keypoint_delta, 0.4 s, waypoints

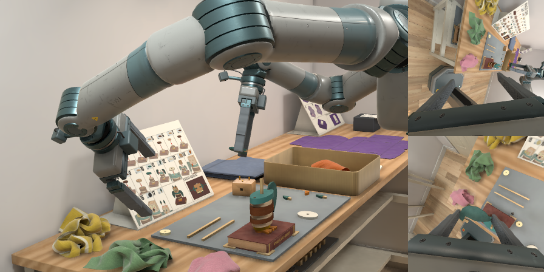R 90 397 1706, -21 92 -33, 15 36 92, 94. L -128 353 1261, 36 67 65, 2 -70 72, 128. Base. Camera 680, -1 20 98, 100 3 0

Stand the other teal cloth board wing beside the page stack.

R509502498514499500482493484 L503539540514522451522426573 B500500500
